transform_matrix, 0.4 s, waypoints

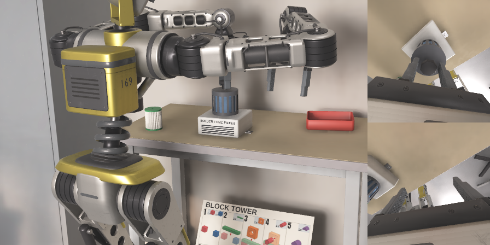R 357 -340 1019, -17 5 -99, -26 -97 0, 110. L 414 -105 1009, 0 0 -100, -72 -70 0, 46. Base. Camera -1139 -943 1373, 81 52 -27, 53 -85 -4
right matrix: 0.951 -0.259 -0.166 0.357 -0.255 -0.966 0.046 -0.340 -0.173 -0.001 -0.985 1.019; gripper: 0.110
left matrix: 0.698 -0.717 0.005 0.414 -0.717 -0.698 0.001 -0.105 0.002 -0.004 -1.000 1.009; gripper: 0.046
base: 0.000 0.000 0.000

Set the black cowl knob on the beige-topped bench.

right matrix: 0.951 -0.261 -0.168 0.357 -0.256 -0.965 0.048 -0.340 -0.174 -0.003 -0.985 1.019
left matrix: 0.691 -0.722 0.005 0.414 -0.722 -0.691 0.001 -0.105 0.002 -0.004 -1.000 1.009; gripper: 0.020
